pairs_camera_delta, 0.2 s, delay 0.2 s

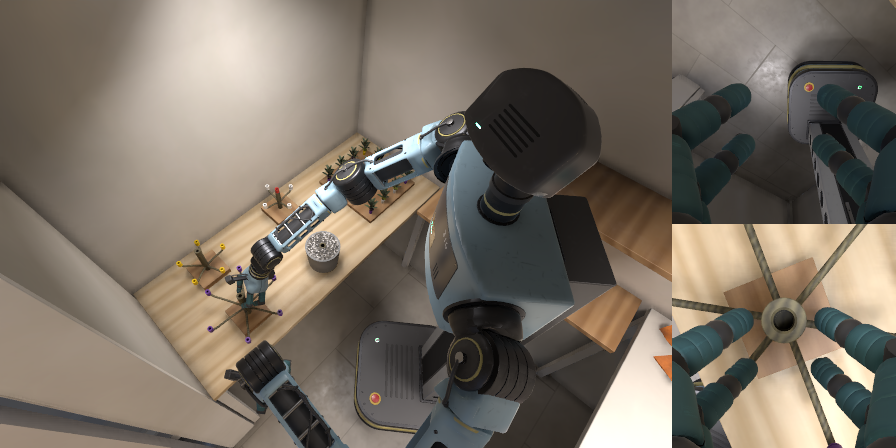R -272 223 1134, -39 65 65, -41 -76 51, 36, tips 19 -26 131, 19 26 131, -19 26 131, -19 -26 131. L -135 376 838, -1 56 83, 10 -83 55, 39, tips 19 27 131, 19 -28 131, -19 -28 131, -19 28 131. Base. Camera 1201, 1 -56 -83

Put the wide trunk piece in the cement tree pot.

R: position x=+0 y=+6 z=+8 rotation rx=+0.1 ry=+0.1 rz=-0.1 grip=-10 thumb thumb_x=+0 thumb_y=+5 thumb_z=+0 index index_x=+0 index_y=-5 index_z=+0 middle middle_x=+0 middle_y=-5 middle_z=+0 ring ring_x=+0 ring_y=+5 ring_z=+0 | L: position x=+0 y=+0 z=+0 grip=+1 thumb thumb_x=+0 thumb_y=+0 thumb_z=+0 index index_x=+0 index_y=+0 index_z=+1 middle middle_x=+0 middle_y=+0 middle_z=+1 ring ring_x=+0 ring_y=+0 ring_z=+0
